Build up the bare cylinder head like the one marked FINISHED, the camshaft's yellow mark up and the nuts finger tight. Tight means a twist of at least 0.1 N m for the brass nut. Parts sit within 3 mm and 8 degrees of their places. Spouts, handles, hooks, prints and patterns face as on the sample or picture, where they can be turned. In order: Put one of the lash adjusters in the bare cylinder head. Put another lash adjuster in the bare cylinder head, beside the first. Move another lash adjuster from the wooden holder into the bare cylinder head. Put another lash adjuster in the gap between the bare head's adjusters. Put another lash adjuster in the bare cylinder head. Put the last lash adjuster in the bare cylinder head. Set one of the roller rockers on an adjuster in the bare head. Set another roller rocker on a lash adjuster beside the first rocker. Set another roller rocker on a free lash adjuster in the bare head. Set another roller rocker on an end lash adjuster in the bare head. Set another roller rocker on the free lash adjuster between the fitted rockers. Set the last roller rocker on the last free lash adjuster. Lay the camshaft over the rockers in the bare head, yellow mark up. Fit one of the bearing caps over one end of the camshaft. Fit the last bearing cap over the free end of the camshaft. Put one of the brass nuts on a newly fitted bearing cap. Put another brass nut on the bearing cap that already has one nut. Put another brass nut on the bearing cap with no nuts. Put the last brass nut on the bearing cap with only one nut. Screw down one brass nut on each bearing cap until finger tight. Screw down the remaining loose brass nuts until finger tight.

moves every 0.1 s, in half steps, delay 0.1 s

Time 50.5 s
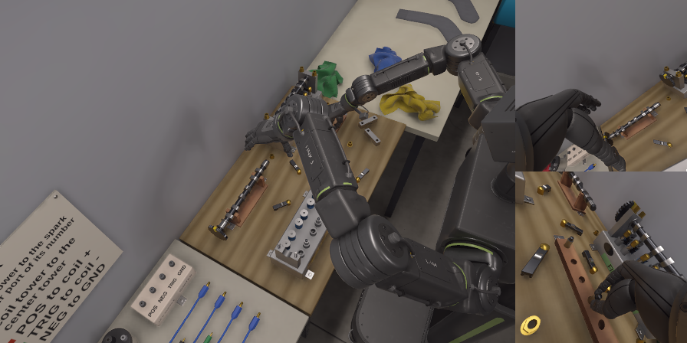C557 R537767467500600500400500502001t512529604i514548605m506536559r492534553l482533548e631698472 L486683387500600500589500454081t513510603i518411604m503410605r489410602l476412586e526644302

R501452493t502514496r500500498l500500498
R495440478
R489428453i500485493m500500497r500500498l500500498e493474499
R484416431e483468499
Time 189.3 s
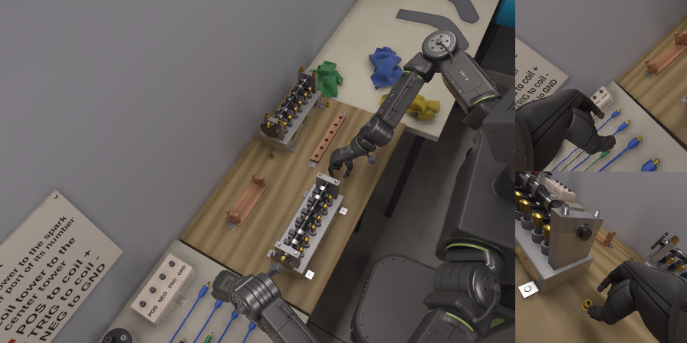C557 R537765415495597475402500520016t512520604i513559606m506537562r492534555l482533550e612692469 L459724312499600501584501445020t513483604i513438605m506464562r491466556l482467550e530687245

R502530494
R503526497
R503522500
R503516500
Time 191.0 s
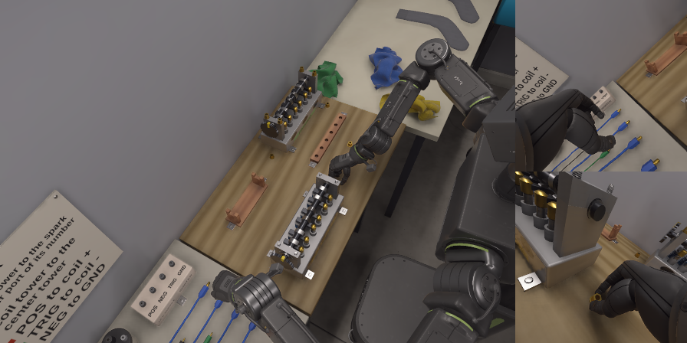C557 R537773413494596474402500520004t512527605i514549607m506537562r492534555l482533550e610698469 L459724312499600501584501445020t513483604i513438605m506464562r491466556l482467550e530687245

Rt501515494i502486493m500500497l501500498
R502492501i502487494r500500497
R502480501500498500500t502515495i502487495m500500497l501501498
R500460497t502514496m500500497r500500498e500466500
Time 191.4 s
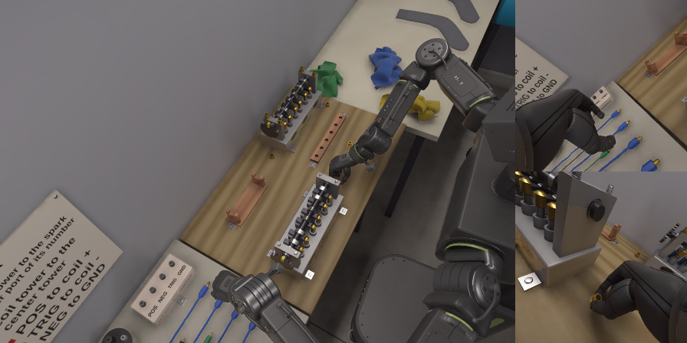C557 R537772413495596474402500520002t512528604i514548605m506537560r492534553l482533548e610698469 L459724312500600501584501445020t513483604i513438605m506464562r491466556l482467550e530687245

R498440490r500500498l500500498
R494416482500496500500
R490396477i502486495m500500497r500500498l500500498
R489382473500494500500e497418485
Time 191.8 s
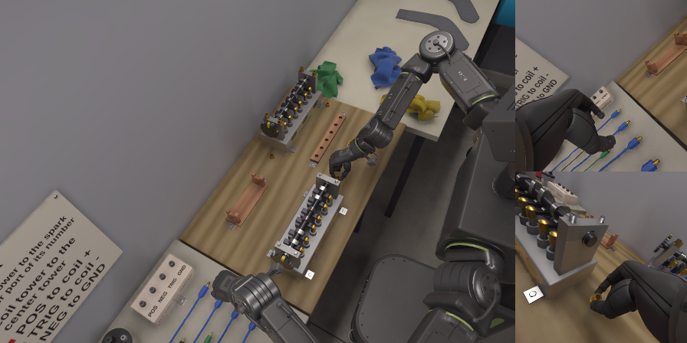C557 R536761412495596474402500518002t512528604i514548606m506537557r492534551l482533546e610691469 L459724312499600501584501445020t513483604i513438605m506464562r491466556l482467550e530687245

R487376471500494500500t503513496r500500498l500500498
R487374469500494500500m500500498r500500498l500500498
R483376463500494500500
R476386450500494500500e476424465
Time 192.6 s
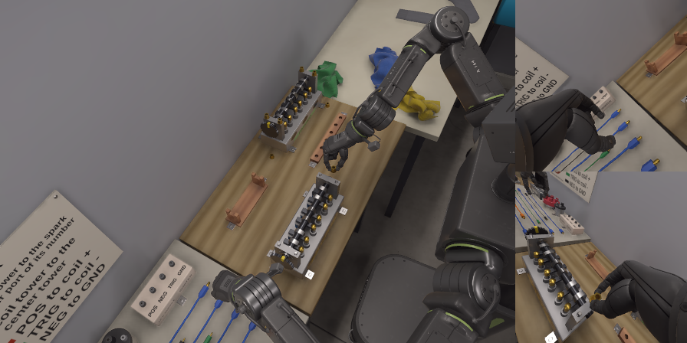C557 R527724395497597475401500512002t513528604i515548606m506538553r492534548l482534543e604665459 L459724312499600501584501445020t513483604i513438605m506464562r491466556l482467550e530688245

R443482387499494502500e402476421
R444492385499494502500r499501500e403486416
R444498385499494502500e407496412
R443500387e412502408
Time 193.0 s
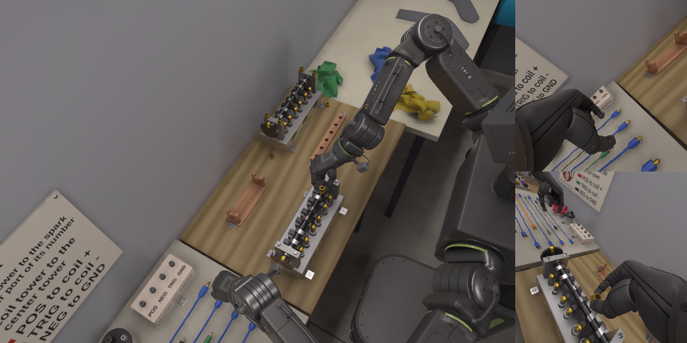C557 R517720376499597474400501508003t513528604i515548606m506538552r492535547l482535543e587659446 L459724312500600501584501446020t513483604i513438605m506464562r491466556l482467550e530688245

R441500385499496502500e419506403
R443506387497496503500e426514401
R443514387497494503500e430524399
R448528396t504514495r500501499e434542410
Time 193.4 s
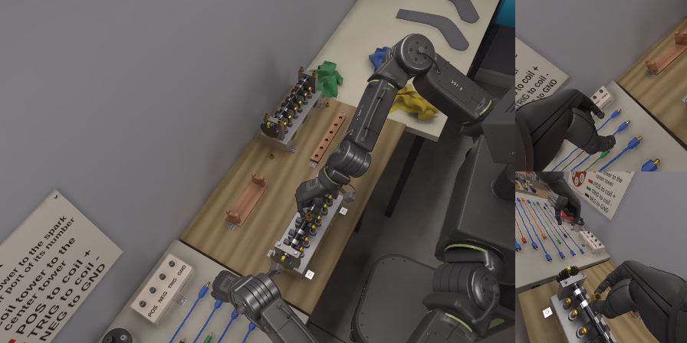C557 R506721356499597474400501505003t513528604i515548606m506538552r491535547l482535543e573659429 L459724312499600501584501446020t513483604i513438605m506464562r491466556l482467550e530688245

R452542410500496503500e435568427
R465550435500496503500e445582453
R481552464e461578479
R493542487t501513496e477562497
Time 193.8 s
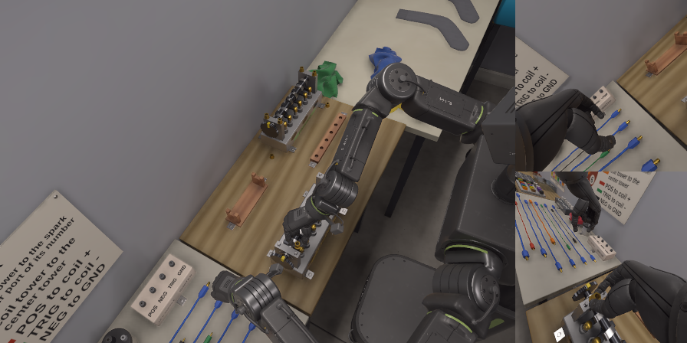C557 R498728340500597474400501502002t515528604i515549606m506538552r491536547l482535542e562668416 L459724312500600501584501446020t513483604i513438605m506464562r491466556l482467550e530688245

hold
hold
hold
hold
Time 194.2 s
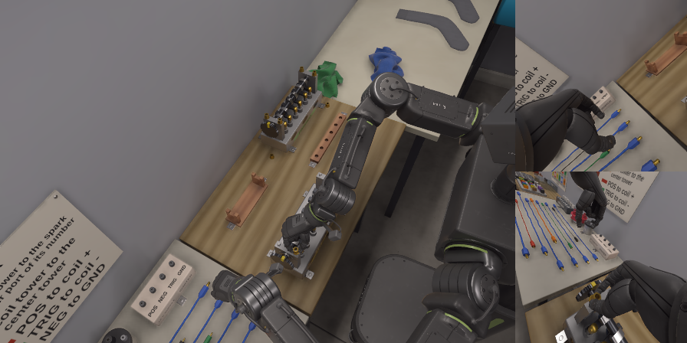C557 R498732340499597474400500502003t515528604i515548606m506538552r491536547l482535542e559676416 L459724312499600501584501445020t513483604i513438605m506464562r491466556l482467550e530688245

R503500503
hold
R503502503500500503500e497508500
R503506503502500504500e496516502
R503508503503500505500e495522503
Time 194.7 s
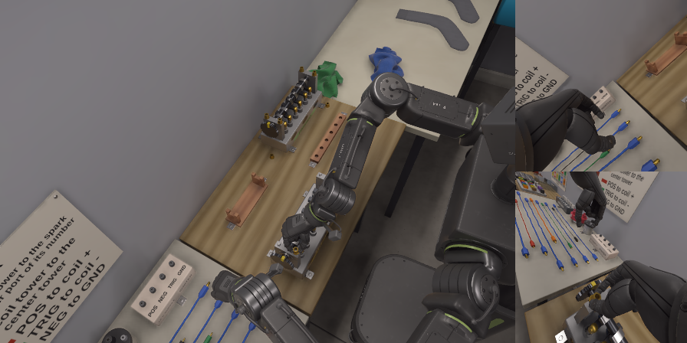C557 R497733340499597474400499502003t515528604i515548606m506538552r491536547l482535542e559676416 L459724312500600501584501445020t513483604i513438605m506464562r491466556l482467550e530688245

R503508503505500504500e495524503
R503508503505500504500e494522501
R503508503503500505500e494524501
R504508501e495526503
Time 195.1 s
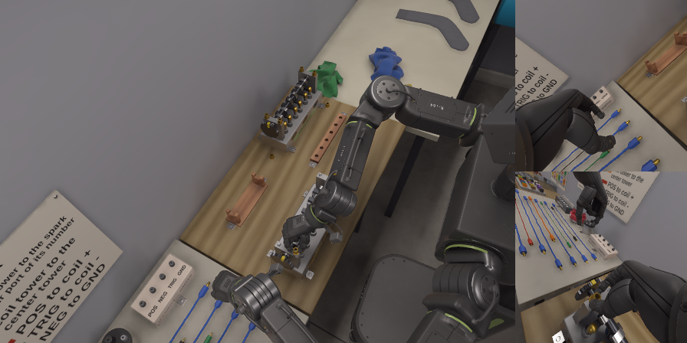C557 R497734340497597476400497502003t515528604i515548606m506538552r491536547l482535542e559680417 L459724312500600501584501445020t513483604i513438605m506464562r491466556l482467550e530688245

R503508503e495528503
R503508503e494526501
R503510503e496526502
Re496520499
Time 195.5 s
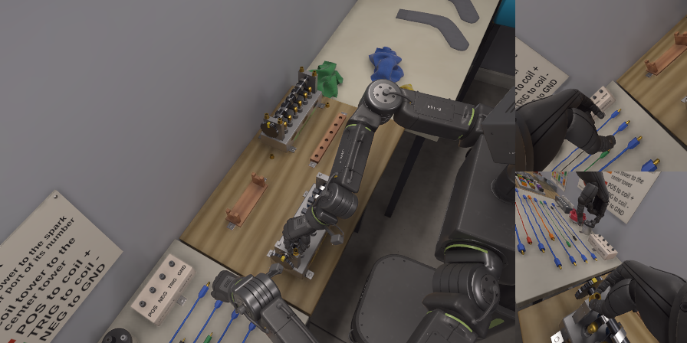C557 R497736340495597477400495502003t515528604i515548606m506538552r491536547l482535542e558684417 L459724312500600501584501445020t513483604i513438605m506464562r491466556l482467550e530688245

hold
hold
hold
Rt500510497i500489496e498508499
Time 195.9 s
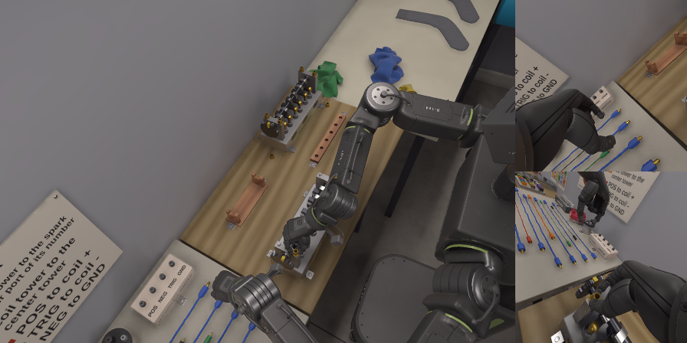C557 R497737340495597477400495502003t515528604i515549606m506538552r491536547l482535542e558686418 L459724312500600501584501445020t513483604i513438605m506464562r491466556l482467550e530687245

R504502501t500503499i500496499e497514497
Rt500499500i500501500e497516497
R503500503i501501500
Rt500498500i501502500
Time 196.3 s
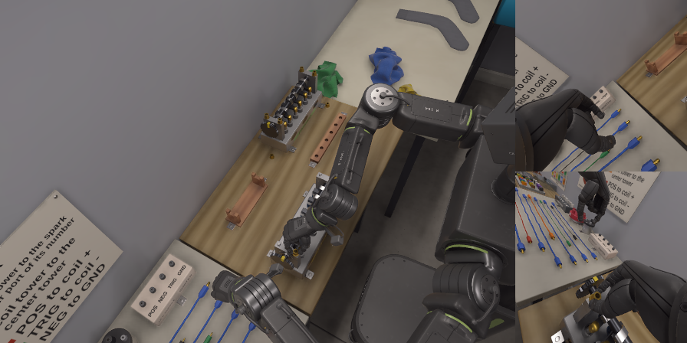C557 R498737340495597477400495502004t515527605i514550606m506538552r491536547l482535542e558687418 L459724312500600501584501445020t513483604i513438605m506464562r491466556l482467550e530688245

R503494500t500497500i500502500
R503482500t500494500i500507500m500500502r500499501l500500501
R503468503t499492500i499508499m500499505l500499503
R499458517506504499500t498495500i498507499r500498505l500499505
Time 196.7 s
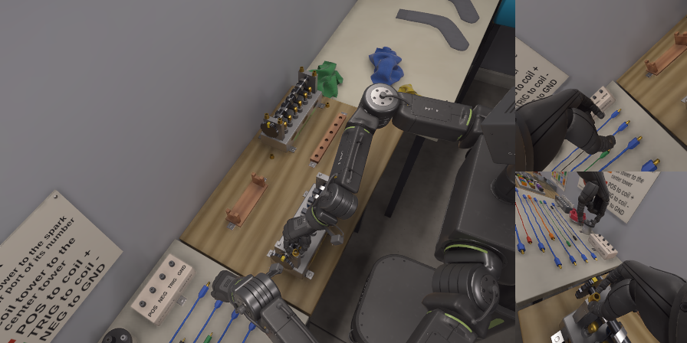C557 R497735340495597477400495502011t515523605i515554606m506538553r491536547l482535543e558688418 L459724312499600501584501445020t513483604i513438605m506464562r491466556l482467550e530688245

R498458537511506499500i498503499m500500505r500499503l500499504
R492470571517508498500m499500505r500499503l500500502
R489484599521510496500r500500504l501500501
R484492621523510498500m500500502l501500501e523478547
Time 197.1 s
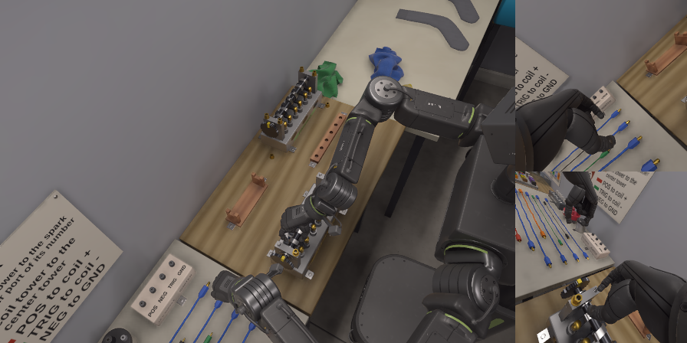C557 R496730348495599484400496505016t513519605i513559605m505537560r491534551l481534547e559683420 L459724312499600501584501445020t513483604i513438605m506464562r491466556l482467550e530688245

R484496628524512496500m500500501r500500504
R484498628524512496500m500500501r500500502l500500501
R484498628524512496500l500500501
R482498630524510496500m500500501l500500501
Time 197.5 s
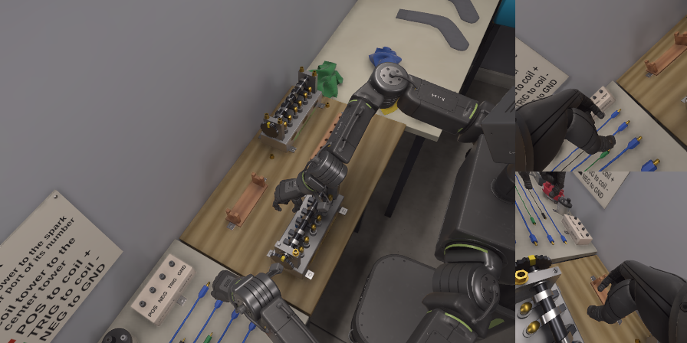C557 R493729370497600498401497512016t513519605i513559605m505537561r492534555l482533548e563680429 L459724312500600501584501445020t513483604i513438605m506464562r491466556l482467550e530688245

R482498630524510496500l500500501e524490535
R482500630525512495500e521488528
R484502628525512495500
R482512627525512495500
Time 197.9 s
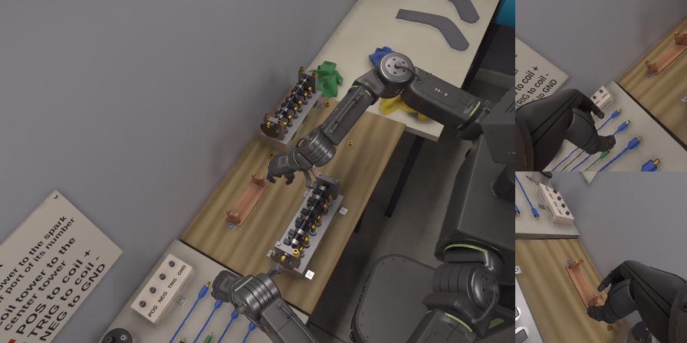C557 R489729393500599512402498517016t513519605i513559605m505537562r492534555l482533549e568679436 L459724312500600501584501445020t513483604i513438605m506464562r491466556l482467550e530688245

R483524625525512495500
R483542620523512493500
R485556614523512493500
R486572607523512493500e490534500
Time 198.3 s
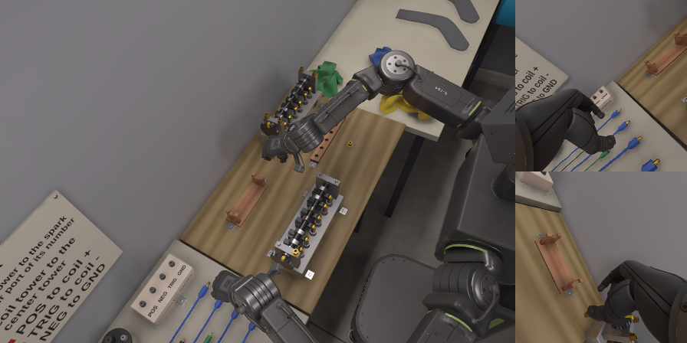C557 R486734415505597525403499524016t513519605i513559605m505537562r492534555l482533549e570680440 L459724312499600501584501445020t513483604i513438605m506464562r491466556l482467550e530688245

R488582598523512493500e483540492
R487590592523512493500
R488590588523510493500
R490584579521510494500
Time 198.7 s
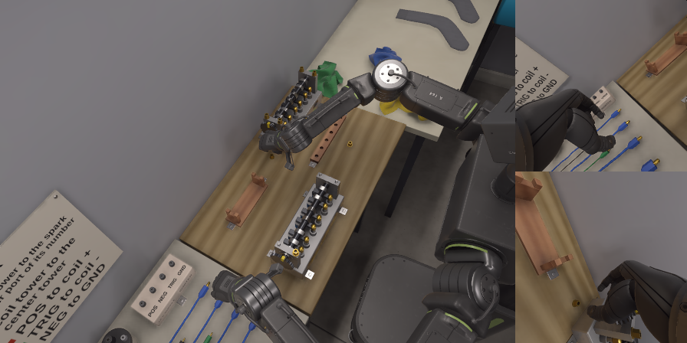C557 R483748432512592538405500531016t513519605i513559605m505537562r492534555l482533549e568687439 L459724312499600501584501445020t513483604i513438605m506464562r491466556l482467550e531688245

R493572566518508494500
R495554547514506496500
R498536532
R499518517
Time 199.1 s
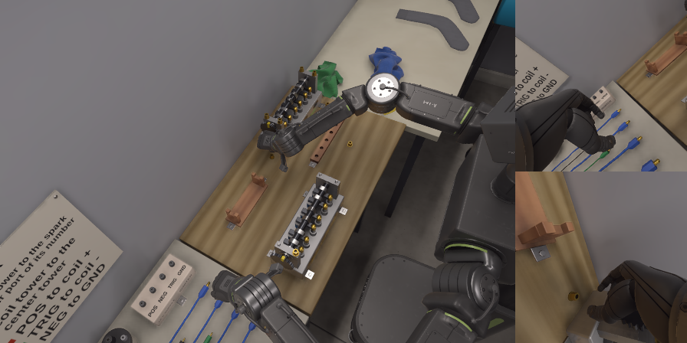C557 R482760444518587546406500535016t513519605i513559605m505537562r492534555l482533549e566695437 L459724312499600501584501445020t513483604i513438605m506464562r491466556l482467550e531688245

R502508510503500500500
hold
hold
R503498500
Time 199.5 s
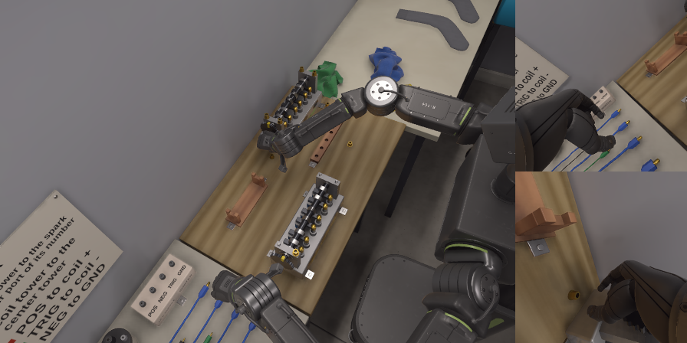C557 R482762445518586547407500536016t513519605i513559605m505537562r492534555l482533549e565698436 L459724312499600501584501445020t513483604i513438605m506464562r491466556l482467550e531688245

hold
R503504500
R501518498499500502500
R501530498
R501536498
R503536500
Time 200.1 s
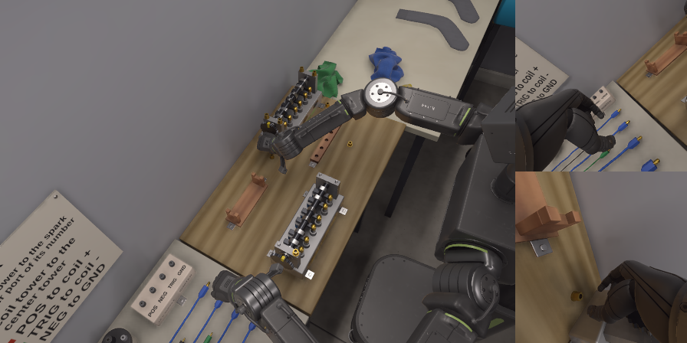C557 R481764445518587547407500536016t513519605i513559605m505537562r492534555l482533549e565699435 L459724312499600501584501445020t513483604i513438605m506464562r491466556l482467550e531688245

R503532500
R503528500
R503524500
R504520501
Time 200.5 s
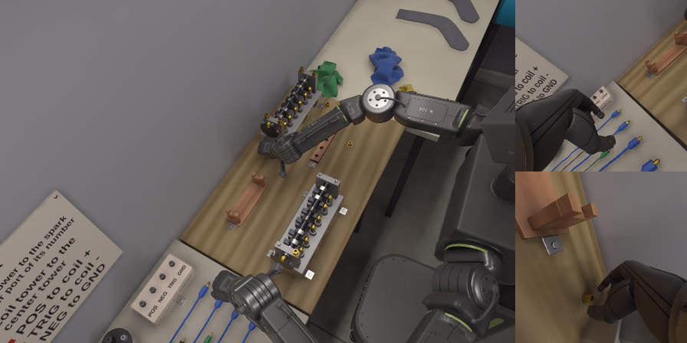C557 R481770445518587547407500536016t513519605i513559605m505537562r492534555l482533549e564703434 L459724312500600501584501445020t513483604i513438605m506464562r491466556l482467550e531688245

hold
hold
hold
hold
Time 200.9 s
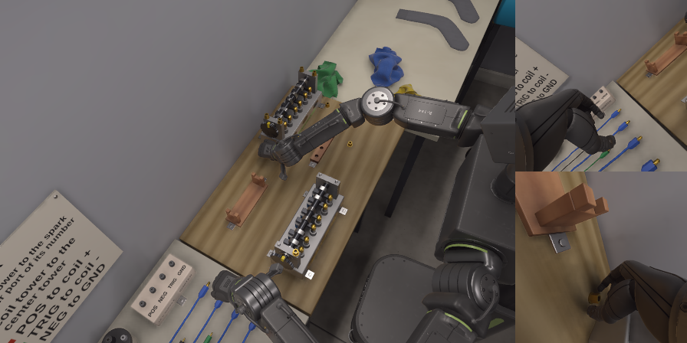C557 R481773445518587547407500536016t513519605i513559605m505537562r492534555l482533549e564705434 L459724312500600501584501445020t513483604i513438605m506464562r491466556l482467550e531688245

Rt500505500i500496500l501499501
hold
Rt500505500i500496500
Rt500505500i500496500
Ri500496500
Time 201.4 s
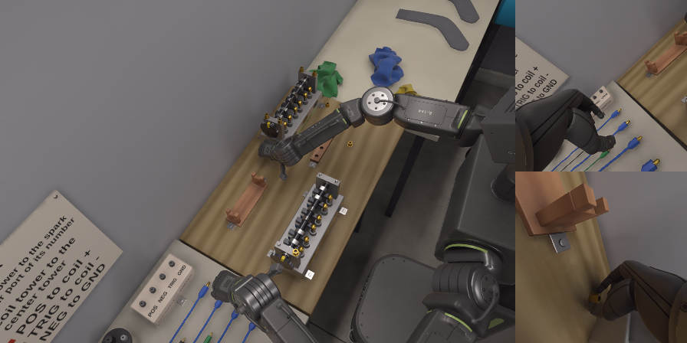C557 R481773445518587547407500536010t513524605i513555605m505537562r492534555l482533550e564705434 L459724312500600501584501445020t513483604i513438605m506464562r491466556l482467550e531688245

Rt500504500i500496500
Rt499505500i500496500
Ri500496500
Rt500501500i500499500
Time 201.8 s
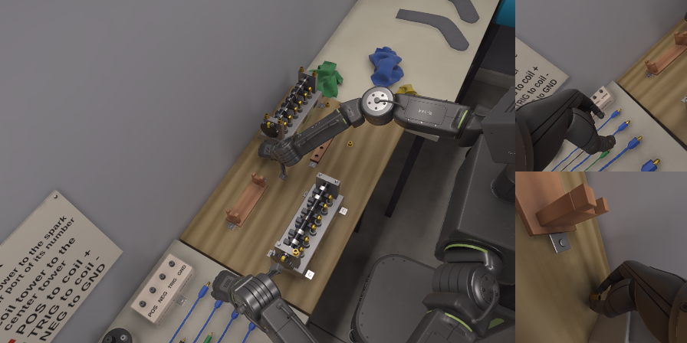C557 R481773445518587547407500536004t513528605i513552605m505537562r492534555l482533550e564705434 L459724312500600501584501445020t513483604i513438605m506464562r491466556l482467550e531688245

Rt501505498i501494498r500500499l500500499
Rt502511496i502490496m500500497r500500497l500500498
Rt502514495i502487495
R503492500l501500498
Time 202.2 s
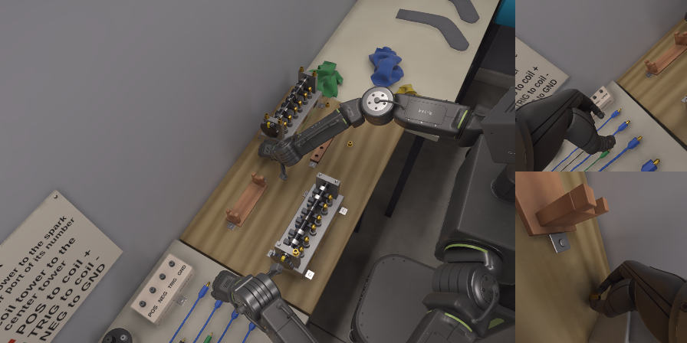C557 R481773445518587547407500536002t513529604i513550605m505537561r492534554l482533549e564705434 L459724312500600501584501445020t513483604i513438605m506464562r491466556l482467550e531688245

R503480500500498500500m500500497r500500498l501501498
R505462491500492500500r500500498
R506444477499484502500m500500497r500500498l500500498
R508426455499474502500e514444524 Le497496503
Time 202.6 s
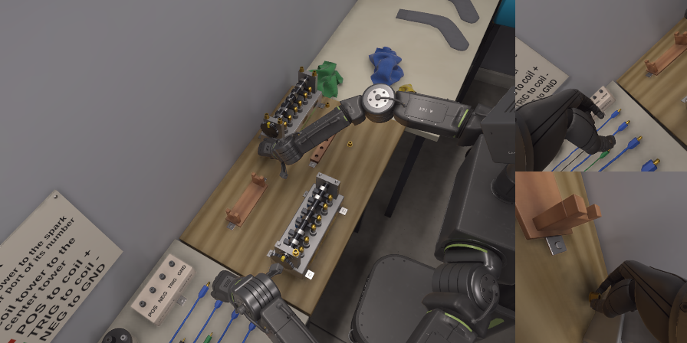C557 R481769444516587547406500533002t513530604i513550605m505537558r492534552l483533547e565703435 L459724312500600501584501445020t513483604i513438605m506464562r491466556l482467550e531688245

R509410438500466500500m500500498r500500498l500500498
R509400425500460500500
R510396421498458499500m500500498r500500498l500501498
R510396418498456499500
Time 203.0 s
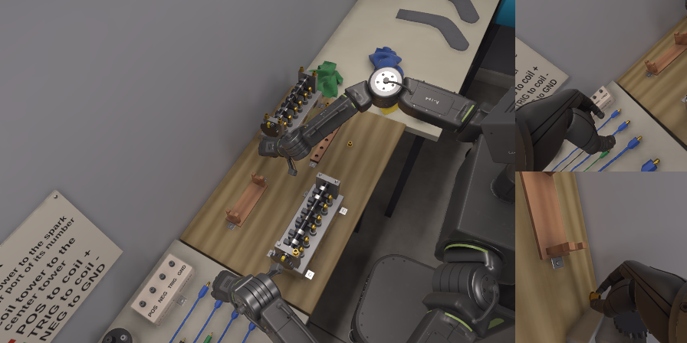C557 R482754434506587550401499514002t513530604i513550605m505537555r492534550l482533545e567693439 L459724312500600501584501445020t513483604i513438605m506464562r491466556l482467550e531687245

R511396419500456500500m500500498r500501498e516436505
R511398414500456500500
R512404409500456500500
R512416399498454499500
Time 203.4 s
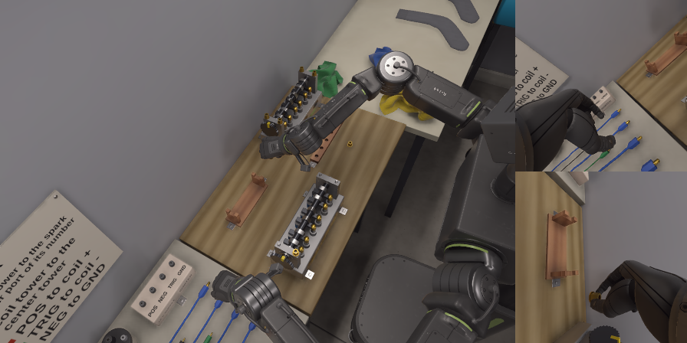C557 R483736419493586550401499488002t513530604i513550605m506537554r492535548l482534544e571682441 L459724312500600501584501445020t513483604i513438605m506464562r491466556l482467550e531687245

R511432391498454499500
R512452381500454500500e489474473
R511470375500454500500e482482465
R514486372500456500500e477492461
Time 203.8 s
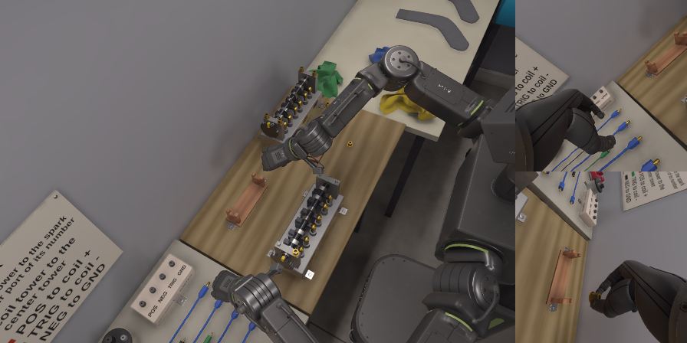C557 R484726400480586546408500461002t513530604i513550605m506537553r492535548l482534544e571675438 L459724312500600501584501445020t513483604i513438605m506464562r491466556l482467550e531687245

R512494371500456500500e473500457
R512500371500456500500e471504453
R511502372497456500500e471506450
R512506374497456500500e469512446
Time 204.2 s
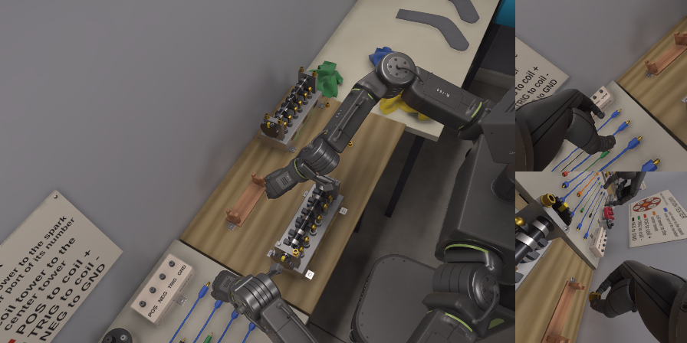C557 R485725377469586540421500438002t513530604i513550605m506537553r492535548l482534544e567674431 L459724312500600501584501445020t513483604i513438605m506464562r491466556l482467550e531687245

R512508374497458500500e467522445
R511510378500460500500e466544449
R511516388500462500500e465560451
R509524412499470502500e471572463
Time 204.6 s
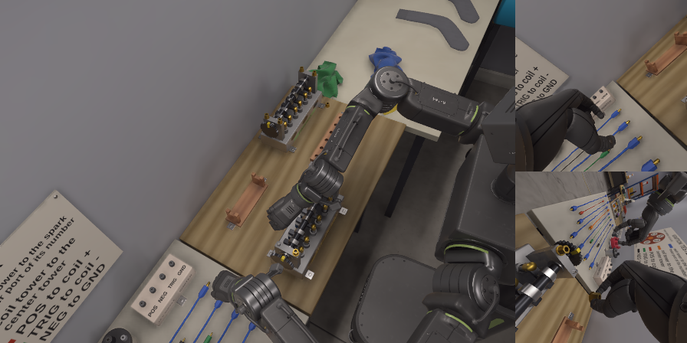C557 R486726355461587531439500421002t513530604i513550605m506537553r492535548l482534544e561677422 L459724312499600501584501445020t513483604i513438605m506464562r491466556l482467550e531687245

R508534449499482502500e480576481
R504532480e489562494
R503522497
hold
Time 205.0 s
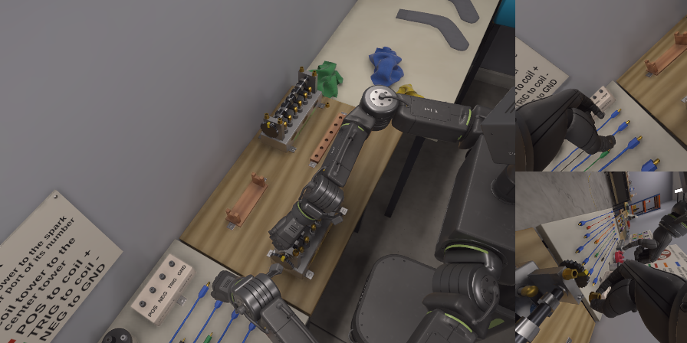C557 R487732346457587526447500415002t513530604i513550605m506537553r492535548l482534544e557689418 L459724312500600501584501445020t513483604i513438605m506464562r491466556l482467550e530687245

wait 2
R504498501
hold
R505502504
R505506504499500502500
